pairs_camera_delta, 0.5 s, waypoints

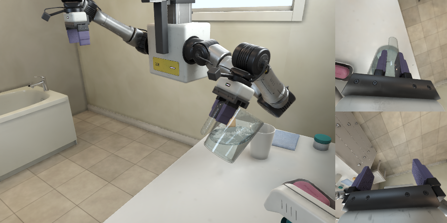R -346 -277 951, 3 92 40, -65 -28 70, 94. L 143 14 669, -44 88 17, -40 -36 84, 22. Camera 461, -3 -92 -40

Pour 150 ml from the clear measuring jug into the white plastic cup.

R: position x=+0 y=+0 z=+0 | L: position x=-6 y=+0 z=-2 rotation rx=+1.1 ry=+0.9 rz=-2.2 grip=-22
